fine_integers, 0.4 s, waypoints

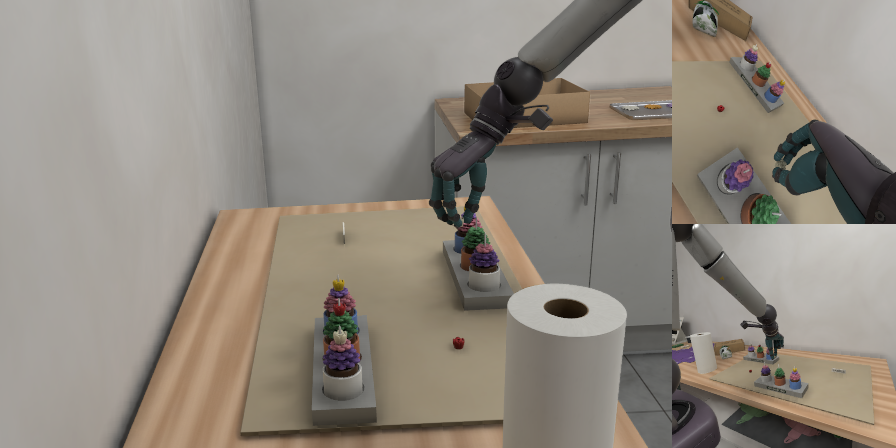R 514 12 144, 1 0 -100, 90 43 0, 8, tips 15 34 124, 24 56 125, 6 59 125, -10 42 57, -21 41 52. Base. Camera 623 1150 575, 8 -93 -36, -100 -6 -5
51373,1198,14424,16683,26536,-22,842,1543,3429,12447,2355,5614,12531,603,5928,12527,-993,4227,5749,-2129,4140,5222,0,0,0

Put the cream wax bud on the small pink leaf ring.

47544,3575,14762,15584,27237,-15,0,1443,3929,12347,2355,5514,12530,591,5442,12338,-1005,4262,5780,-2124,4078,5266,-22,-1,-1
